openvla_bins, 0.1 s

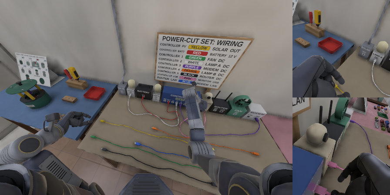R 387 70 743, 10 40 91, 96 21 -19, 11, tips 17 28 124, 15 63 125, 7 45 63, -10 43 57, -22 41 51. L -296 113 506, 57 20 80, 59 58 -56, 8, tips 15 -31 124, 15 -64 126, 6 -44 75, -10 -40 67, -22 -39 59. Base. Head 0 46. Camera 673, 0 -70 -72

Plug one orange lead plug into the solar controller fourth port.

127 127 110 132 121 119 33 128 128 128 128 128 128 128 127 130 128 129 129 128 128 129 145 129 135 127 128 131 24 128 128 128 128 128 128 128 128 128 128 128 128 128 128 128 128 128 128 128 128
